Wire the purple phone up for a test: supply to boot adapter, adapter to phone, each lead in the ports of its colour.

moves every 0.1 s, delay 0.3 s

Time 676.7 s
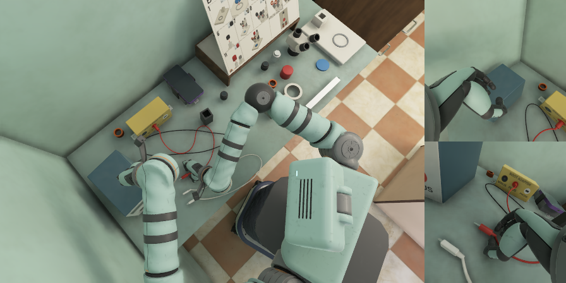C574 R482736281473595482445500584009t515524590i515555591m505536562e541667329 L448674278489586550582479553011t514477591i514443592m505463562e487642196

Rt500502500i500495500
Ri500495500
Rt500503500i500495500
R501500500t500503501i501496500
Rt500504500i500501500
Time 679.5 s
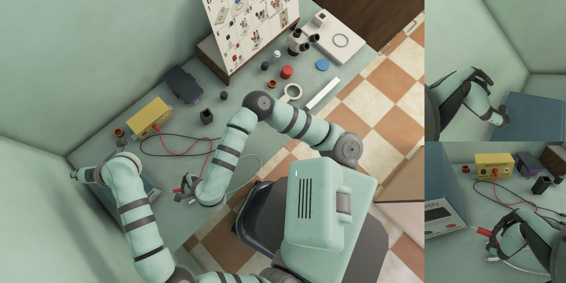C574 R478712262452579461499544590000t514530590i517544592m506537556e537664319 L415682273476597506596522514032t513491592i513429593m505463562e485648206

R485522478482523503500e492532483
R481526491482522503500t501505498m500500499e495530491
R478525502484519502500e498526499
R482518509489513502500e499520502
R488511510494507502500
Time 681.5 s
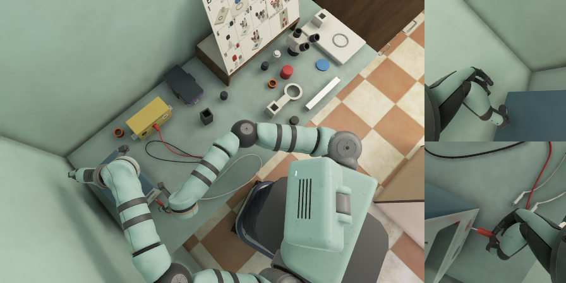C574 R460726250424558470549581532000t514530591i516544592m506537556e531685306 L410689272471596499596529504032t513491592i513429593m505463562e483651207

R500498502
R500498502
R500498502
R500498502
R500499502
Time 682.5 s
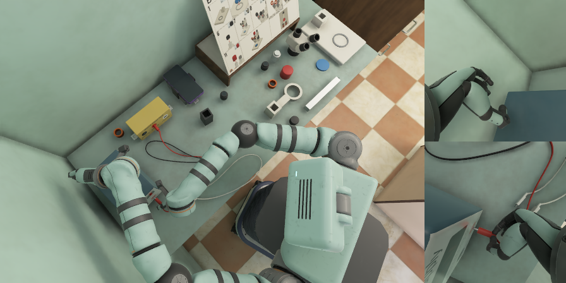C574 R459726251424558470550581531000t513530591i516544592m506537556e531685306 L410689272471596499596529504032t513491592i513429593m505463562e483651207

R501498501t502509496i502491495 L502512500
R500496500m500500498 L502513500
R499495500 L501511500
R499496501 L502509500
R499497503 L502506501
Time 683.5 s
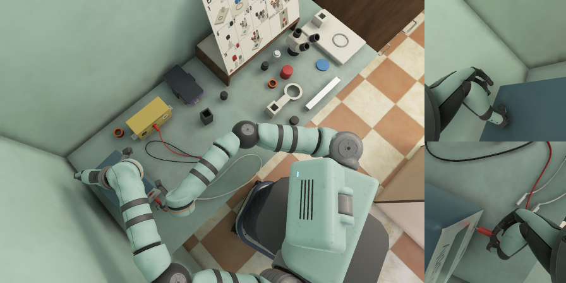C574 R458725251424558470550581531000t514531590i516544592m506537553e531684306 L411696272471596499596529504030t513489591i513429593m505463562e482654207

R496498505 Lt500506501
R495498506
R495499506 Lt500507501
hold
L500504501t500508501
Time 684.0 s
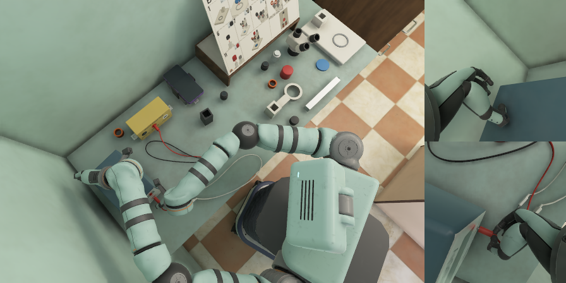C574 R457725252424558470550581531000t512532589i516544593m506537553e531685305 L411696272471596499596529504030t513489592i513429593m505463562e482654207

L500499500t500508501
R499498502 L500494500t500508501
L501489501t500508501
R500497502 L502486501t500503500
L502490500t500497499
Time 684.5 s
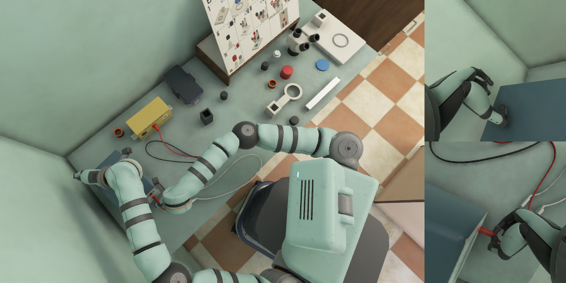C574 R456726253424558470550581531000t512532589i516544592m506537553e531685305 L411696272472596499596528504032t513491592i513429593m505463562e482654207

L502495500t500495499
hold
hold
R500498502m500501499 Lt500499500
Rt503503498i501495496m500500502
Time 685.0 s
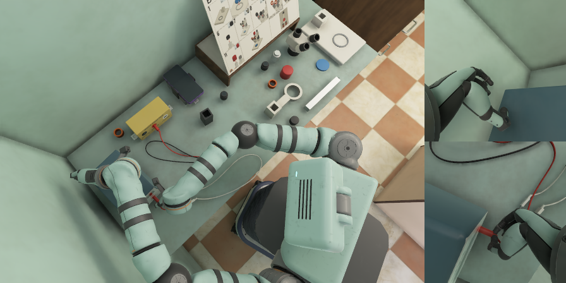C574 R456725253424558471550581531000t512532589i516544593m506537553e531684305 L410692272471596499596529504035t513494592i513429593m505463562e482652207

R501498501t502496500i500505498m500499506
Rt502491502i499511499
Rt502490503i499512500
Rt502491502m499500505
Rt500497500i499503500
Rt500500499
hold
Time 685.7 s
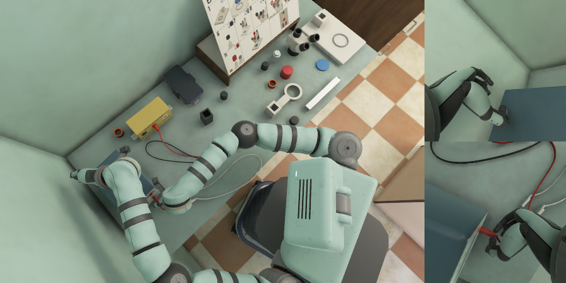C574 R456725253424558471550581531008t514525591i515554591m506536559e531684306 L410692272471596499596529504033t513492592i513429593m505463562e482652207

hold
R505493503
R508486505
R510477505
R511469502
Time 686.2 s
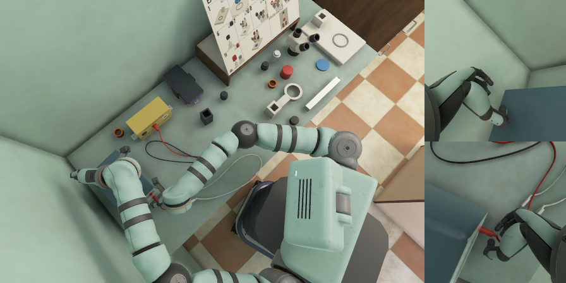C574 R456725253424558470550581531012t514522591i514557592m505536563e531684306 L410692272471596499596529504033t513492592i513429593m505463562e482652207

R510465500
R508466498
R505473498
R504482498
R503490499
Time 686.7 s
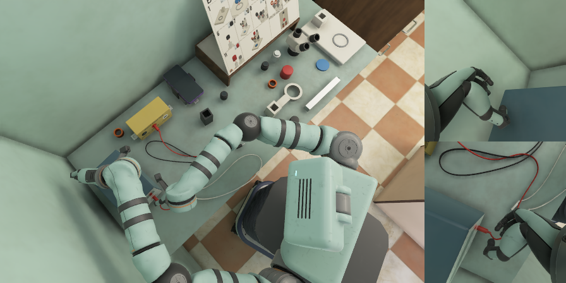C574 R460712254424558470549581531012t514523591i514557592m505536563e532676309 L410692272471596499596529504033t513492592i513429593m505463562e482652207

hold
hold
hold
hold
R506497508
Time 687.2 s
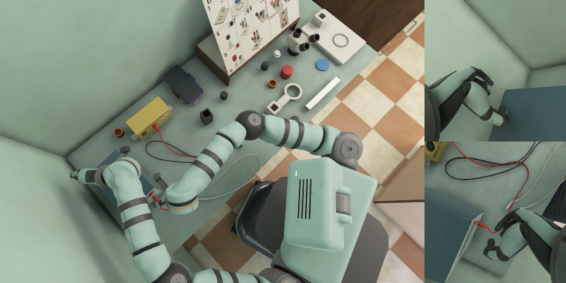C574 R462704253424558470550581531012t514523591i514557592m505536563e533671309 L410692272471596499596529504033t513492592i513429593m505463562e482652207

R511494518
R515491529498501499500
R519489538497503498500e512503537
R521488543495506496500
R522488545492508495500
R522488545491509495500
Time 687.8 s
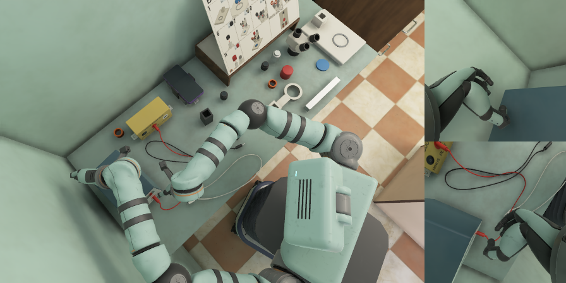C574 R466702263424558470551581529012t514523591i514557592m505536563e535670317 L410692272471596499596529504033t513492592i513429593m505463562e482652207

R521487546491509495500
R521486546490509494500
R521487546490510495500
R521487546490510496500
R521487546489509496500
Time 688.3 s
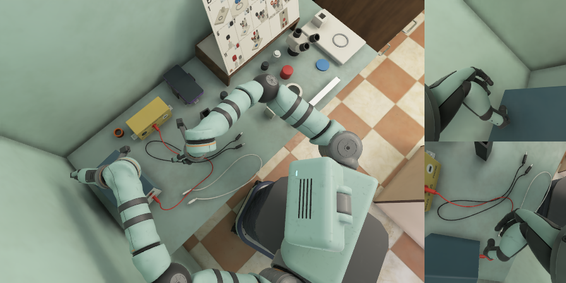C574 R477696288425560473560579509012t514523591i514557592m505536563e546671339 L410692272471596499596529504033t513492592i513429593m505463562e482652207

R520487546490509497500e528508524
R520487546490509497500
R520488546490509498500
R520488545491509499500
R520487545492508499500
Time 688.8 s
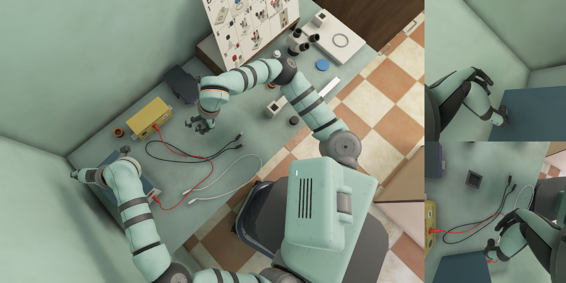C574 R488689314424560475565574482012t514523591i514557592m505536563e562674356 L411692272471596499596529504033t513492592i513429593m505463562e482652207

R520487545493507499500
R519488542493507500500
R517489538494506501500
R513492529496504500500
R509494519498503500500
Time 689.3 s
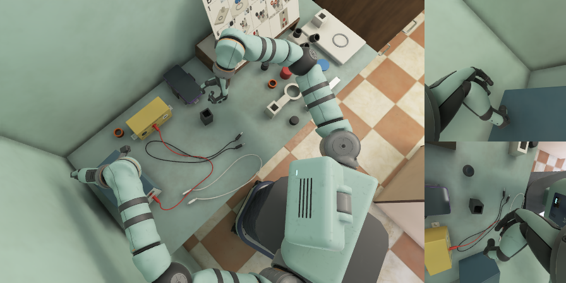C574 R498683340422558477562568460012t514523591i514557592m505536563e579674366 L411692272471596499596529504033t513492592i513429593m505463562e482652207

R504496508
hold
hold
hold
hold
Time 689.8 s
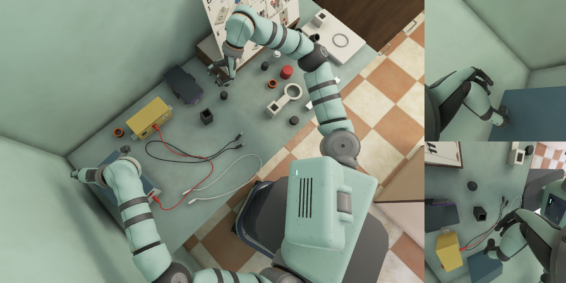C574 R503680352420556478559566453012t514523591i514557592m505536563e587673368 L411692272471596499596529504033t513492592i513429593m505463562e482652207

hold
hold
R500499498
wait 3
L510496501501502499500t500495498i500505498
L521493504501505498500t501489499i501511499
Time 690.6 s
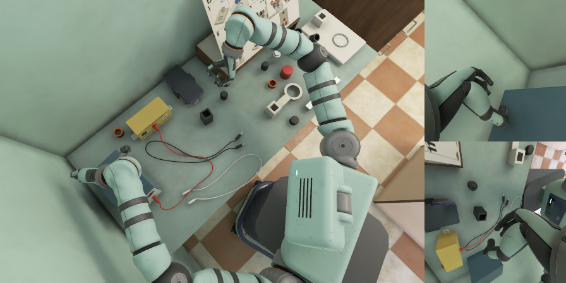C574 R503680352420556478559566453012t514523591i514557592m505536563e587673368 L411692272471596499596529504033t513492592i513429593m505463562e482652207

L533489507502507496500t501489499i501511499
L542487510503509495500i501505500
L548488511503512494500t500499499i500501499
L550489512504513493500t499504500i500502500
L551490512504513493500t500501500i500504500
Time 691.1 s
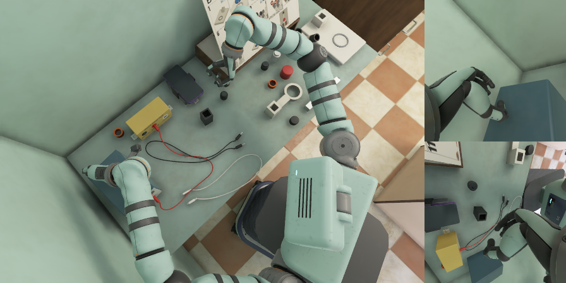C574 R503680352420556478559566453012t514523591i514557592m505536563e587673368 L421689275475597503597526497018t514482591i514440592m505463562e483649203

L551492513504514493500t500497500
L551494513504514493500t501495500
L552496513504514492500t500499500
L552500512504515492500t501497499i501504499m500500499
L551503513504515492500t500499500i500501500m500500501
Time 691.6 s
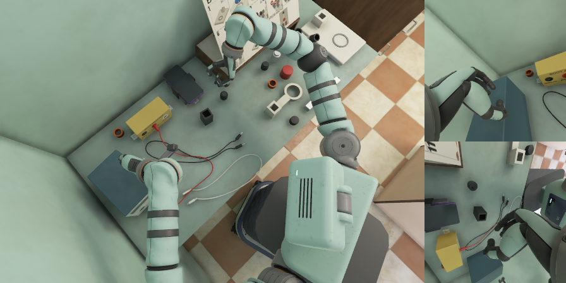C574 R503680352420556478559566453012t514523591i514557592m505536563e587673368 L449684284487598515595516474015t514481591i514443591m505463562e486644196

L550507513504515492500t500497499i500503499m500501500
L550511513504515492500t500499500i499498501m500500501
L549515512504515492500
L548520512504515492500
L545525512505515492500
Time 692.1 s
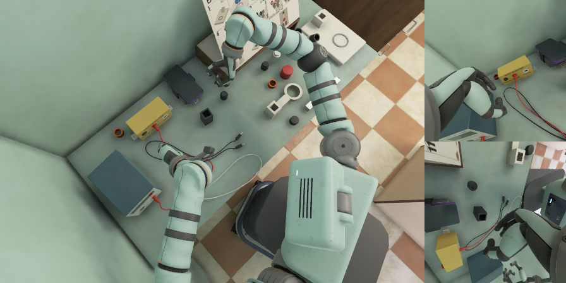C574 R503680352420556478559566453012t514523591i514557592m505536563e587673368 L477687292506597523586507450010t514477590i515446591m505464562e485644194

L543528512505515492500
L542531511504515493500
L541533510504514493500
L539535510504513493500
R501498498 L537536509504513493500
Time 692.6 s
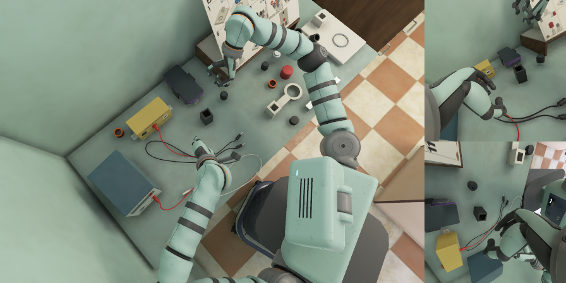C574 R503680352420556478559566453012t514523591i514557592m505536563e587673368 L502700299525593526570501429011t514477590i514444592m505463563e481652200

L532538508504512494500
L526537506503510495500
L517530503502507496500
L509521501502504498500
L503510499501502499500
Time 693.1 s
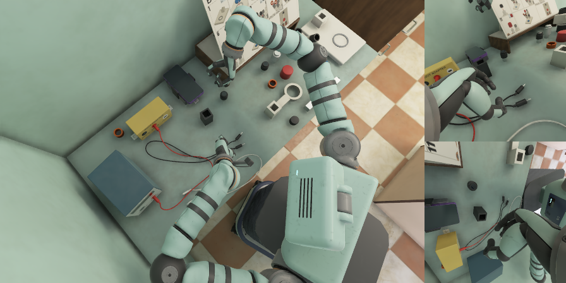C574 R503680352420556478559566453012t514523591i514557592m505536563e587673368 L522720305542587525551500414011t514477590i514443592m505463563e477668210

hold
hold
L501499499
hold
L501500499
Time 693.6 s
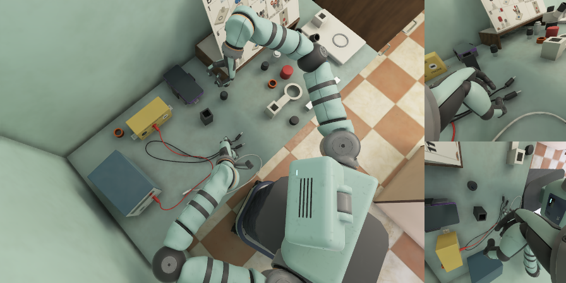C574 R503680351420556478559566453012t514523591i514557592m505536563e587673368 L525728306546586524546500411011t514477590i514443592m505463563e476677213

L503507500
L506515502500501500500
L505517502
L503514500
L502508499501500500500
hold
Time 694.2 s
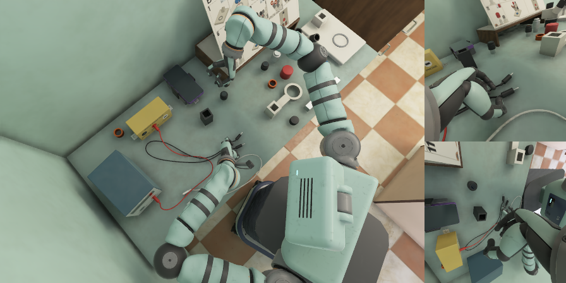C574 R503680351420556478559566453012t514523591i514557592m505536563e587673368 L527733307546586523545499411011t514477590i514443592m505463563e477680214

hold
L501501499
Lt500498500i500503500
Lt500495500i500505500
hold
Li501504501
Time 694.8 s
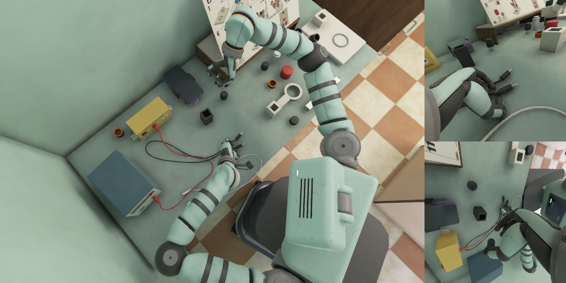C574 R503680351420556478559566453012t514523591i514557592m505536563e587673368 L527736307546586524545500411011t514477590i514444591m505463563e477684215

Li501504501
Li501504500
Lt500499500i500505500
Lt500498501i500505500
Lt500497501
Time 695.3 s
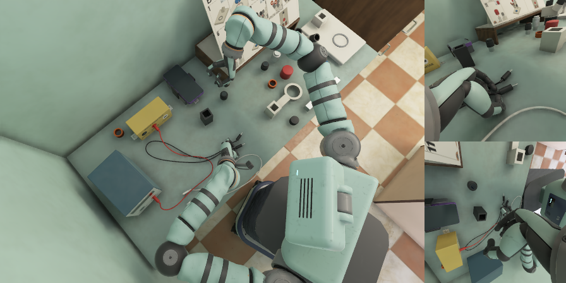C574 R503680351420556478559566453012t514523591i514557592m505536563e587673368 L527736307546586524545500411003t515472590i516449592m505463563e477684215

Li500505500
Lt499496500i500505500
Lt499501500i500501500
Lt500497498i501503498m500500499
Lm500500497
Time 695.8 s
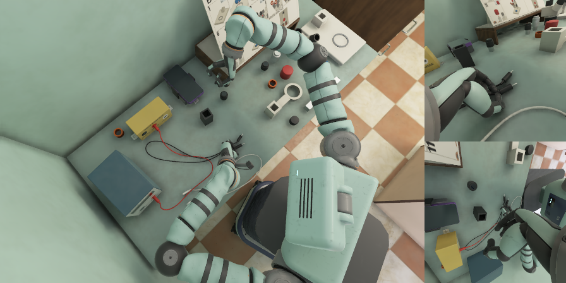C574 R503680351420556478559566453012t514523591i514557592m505536563e587673368 L527736307546586524545500411000t515470591i516454592m505463563e477684215

hold
Li500503499m500500497
Lt499497499m500500497
hold
hold
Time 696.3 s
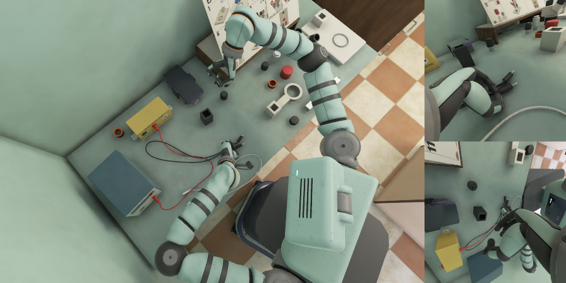C574 R503680351420556478559566453012t514523591i514557592m505536563e587673368 L527736307546586524545500411000t516470590i516455591m505463560e477684215

Lm500500498
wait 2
L500491498500499500500t500496498i501504498m500500499
L499480498499496501500t500495498m500499498
L497467499499488502500t500496498
L494458500498480503500t500498499i500502499
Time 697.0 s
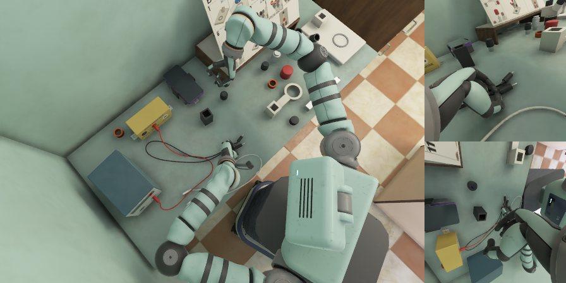C574 R503680352420556478559566453012t514523591i514557592m505536563e587673368 L527735307546586524546500411000t515469590i516455591m505463556e477684215

L487455502498474505500m500501501
L479459504498471506500m500501502
L471466506497471505500t500497499i501503499
L464475508497471505500t500496499
L460485509498472505500i500504498m500500499
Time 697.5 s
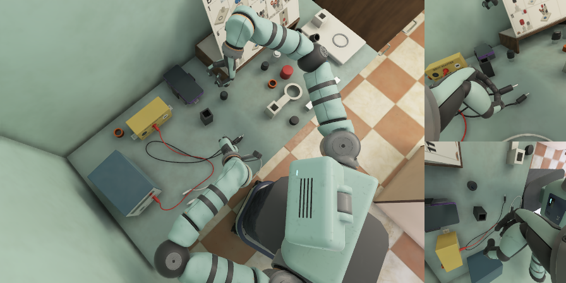C574 R503680351420556478559566453012t514523591i514557592m505536563e587673368 L522716308531589534572501431000t515470590i516455591m505463555e479669218

L461492509498475505500t500495498i500505497m500499498
L469497507498481504500
L479500504499488503500m500499498
L489499501500494502500
Lt501497499i501503499
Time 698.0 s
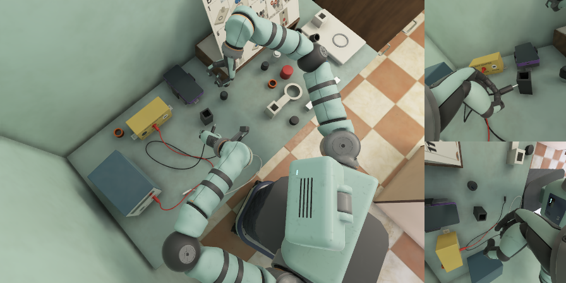C574 R503680352420556478559566453012t514523591i514557592m505536563e587673368 L501707313505592539596506473000t515469590i516455592m505463554e487655224

Lt500498499m500501501
Lm500501503
hold
Lm500500502
L500499498
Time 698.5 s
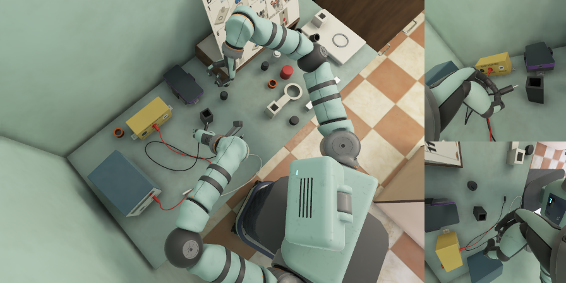C574 R503680351420556478559566453012t514523591i514557592m505536563e587673368 L497708314500592539598507481000t515469590i516455592m506463554e488654226

L499500497
hold
hold
hold
B499499503
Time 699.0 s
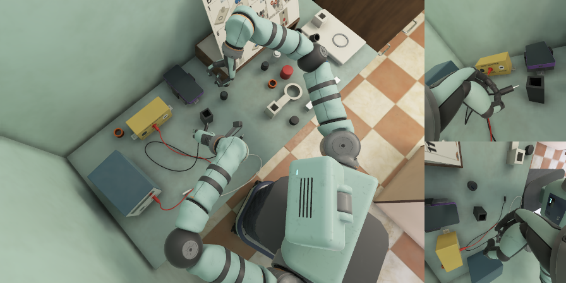C574 R503680352420556478559566453012t514523591i514557592m505536563e587673368 L497708313500592539598508481000t515469590i516456592m505463556e488654226

B497495511
B493489523
B489483536
B485477548
B483472558
B481468565
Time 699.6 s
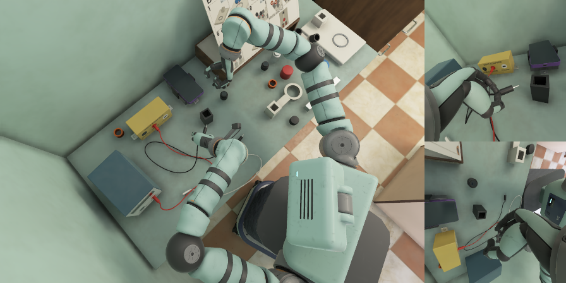C574 R500680349421556475561566455012t514523591i514557592m505536563e584673368 L496708310499592539599507485000t515469590i516455592m505463556e491654223

B480466571
B479465573
B479464574
B479465572
B480468568
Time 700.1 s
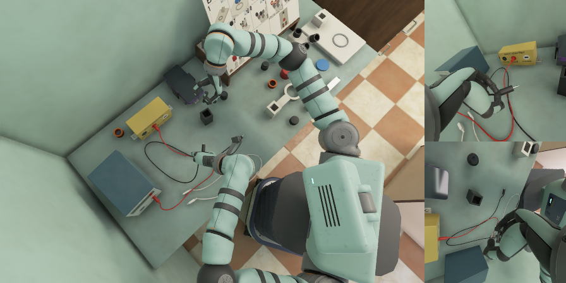C574 R492680332429556458569566470012t514523591i514557592m505536563e568673369 L496708293490592537599508507000t515469590i516455592m505463556e510654207

B482471561
B485475552
B488480541
B491486529
B495492516
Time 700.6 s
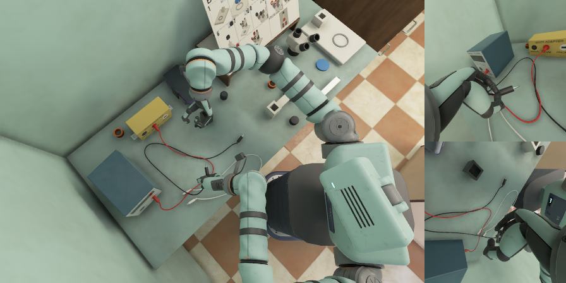C574 R487680309442556441575566489012t514523591i514557592m505536563e550673366 L501708273481592533594508533000t515469590i516455592m505463556e537654193

hold
hold
hold
hold
hold
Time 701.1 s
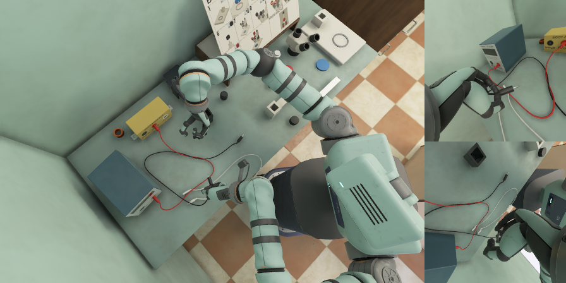C574 R486680301448556435575566496012t514523591i514557592m505536563e544673363 L503708267478592531590508542000t515469590i516455592m505463556e547654191

R498498497502496502500t499495500i499505500 L500490498
R493498493506490504500t499489501i499510500 L496482495500499501500
R488497490509484507500t499487501i499512501 L487480486500497502500
R484496488511480509500t499490501i499509501 L476484478500494503500
R482496487513478510500 L469496472501493505500
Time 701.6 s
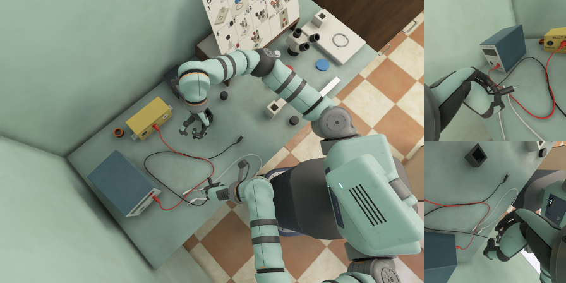C574 R485680301449556435575566499013t514522591i514558592m505536563e544672363 L503707267478592531591508542000t515469590i516455592m505463556e548654191

R482497487514477510500 L466507470501492506500
R482497487514476511500 L466515470500492506500
R483496487514476511500 L466518471500491506500t500496499
R484496487514476511500 L467521472500491506500i500504498
R484496488514476511500 L467522474500491506500t500495498m500500499e494513505
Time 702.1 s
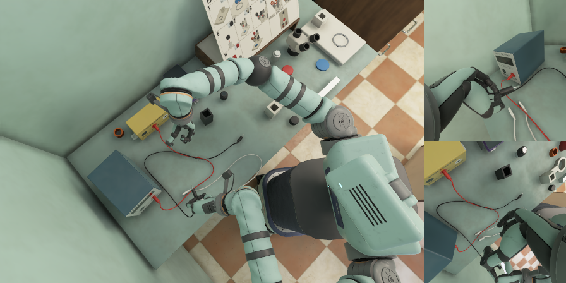C574 R477680295466564431556573539033t513508592i513570593m505536563e538662348 L489703255469590529585513551000t515469590i516455592m505463556e549654185

R484497488514475511500 L465523477500492506500t501495498i501505497m500500498e494509512
R484497488514475512500 L463523482500492506500e492513519
R484498487513476512500 L464524490500492506500m500500498e491517527
R485498488513476511500 L468522497500494505500e490521531
R486498488514476511500 L477516503500496504500e492522526
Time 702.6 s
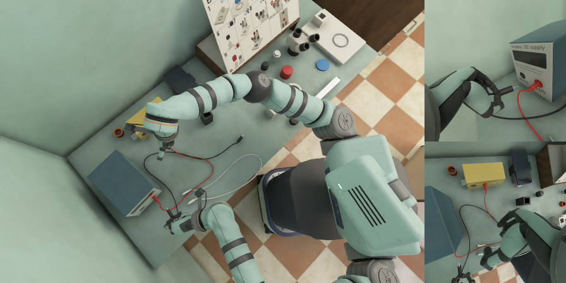C574 R467679289483576437515565575033t513508592i513571593m505536563e535654330 L469715240455587523574521564000t514469591i516455592m506463555e546661185

R486499487514476511500 L486510507e495517521
R486499487514475511500 L494504505
R486499488513475511500
R486499488513476511500 Lt500497498i499503498
R486500487513476511500 Lt500497499m500500502
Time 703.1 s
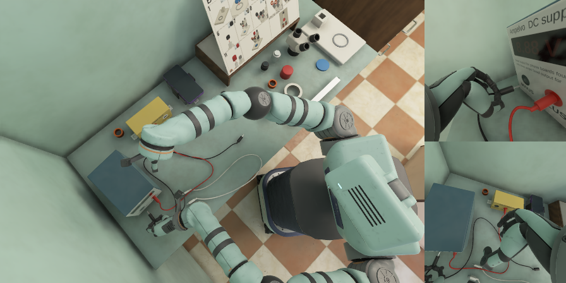C574 R458679282493588453465542584033t513508592i513571593m505536563e534652318 L453726238448583518566526571000t515469591i517456592m506463553e542669198

R486501487513476511500
R486502487513476511500 Lm500500503
R486502487514476511500
R486502487513476511500
R486504487513475511500
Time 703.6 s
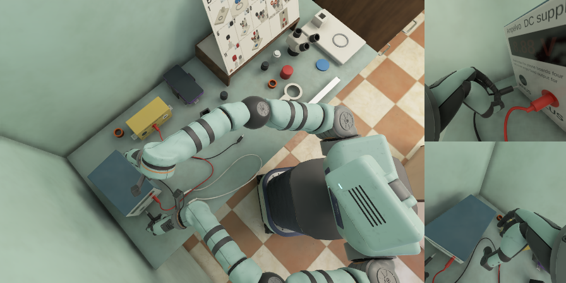C574 R449680276492596473424511564033t513508592i513571593m505536563e533654312 L452726239447583518566526571000t514469591i516455592m506463555e542669199

R486506488513476510500
R487508489512477510500
R489511490511479509500
R494512494507486507500
R498511496504493504500
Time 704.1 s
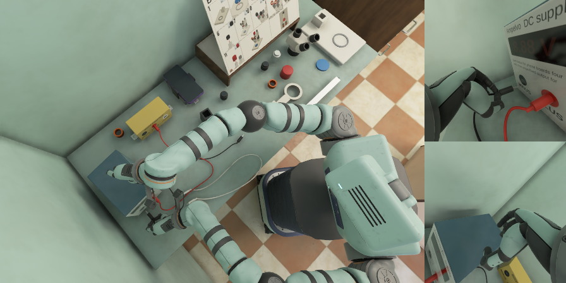C574 R440683269480598492404482521033t513508592i513571593m505536563e531659311 L453726239447583518566526571000t514469591i516455592m506463557e542669199

R500506499501497501500
R502500500500499500500
R503498500
hold
hold
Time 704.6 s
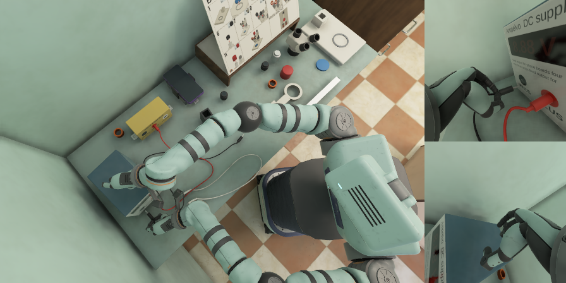C574 R435689266471596499404471495033t513508592i513571593m505536563e530664313 L452726239447583518566526571000t514469591i516455592m506463557e542669199

hold
R502498501
hold
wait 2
L501498500501499501500
L500497501502499502500
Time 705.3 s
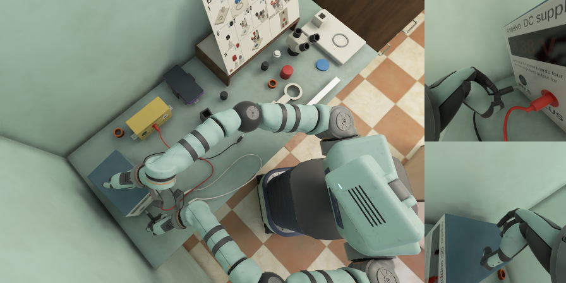C574 R436689266471596499404471495033t513508592i513571593m505536563e530664313 L452726239447583518566526571000t514469591i516455592m506463557e542669199

L499496502502499502500
L498496502502498502500e499504508
L499496501502498502500e500501508
L500497500e500501506
L501498500501500501500e499503504
L501498500
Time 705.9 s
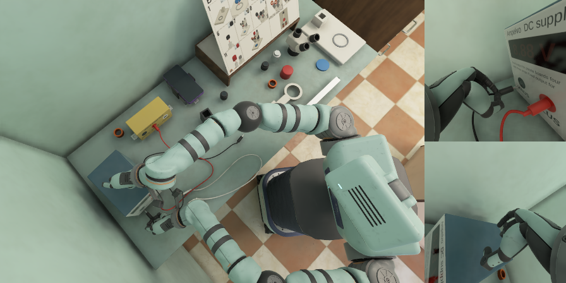C574 R436689266471596499404471495033t513508592i513571593m505536563e530664313 L451725239445581519563526573000t514469591i516455592m506463557e542669200

hold
hold
hold
hold
hold
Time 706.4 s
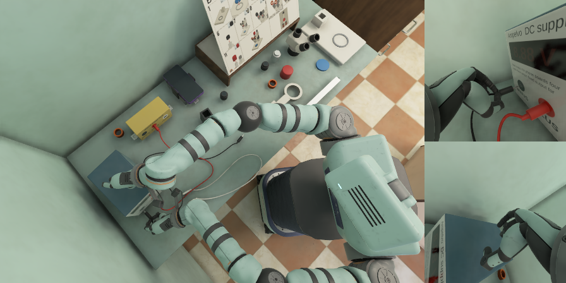C574 R436689266471596499404471495033t513508592i513571593m505536563e530664313 L451725240443580520562526574000t514469591i516455592m506463557e542668201

L502498500
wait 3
L501498500
L500498501
L500499501
L500498501
L500498501
L500498501
L500498501
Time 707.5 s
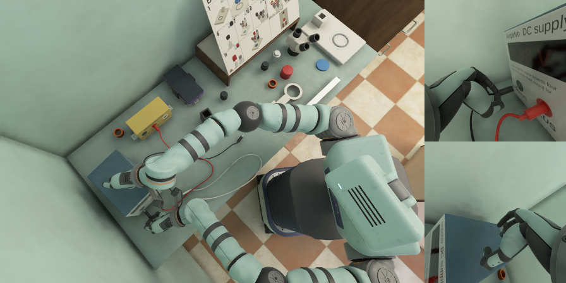C574 R436689266471596499404471495033t513508592i513571593m505536563e530664313 L451725240443580520562526574000t514469591i516455592m506463557e542669202

L500498501
L500498501
L500499501
L500499501
hold
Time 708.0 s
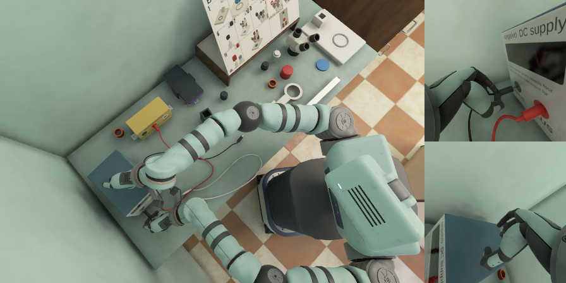C574 R436689266471596499404471495033t513508592i513571593m505536563e530664313 L450725241443580520562526574000t514469591i516455592m506463557e542669203

R502499501
Lt501496498i501504498
R502500501 Lt501495497i501506497m500500499
R502506501 Lt502492496i502508495m500500498
R502513501 Lt502491496i502509495
R502515501 L502500501m500500498
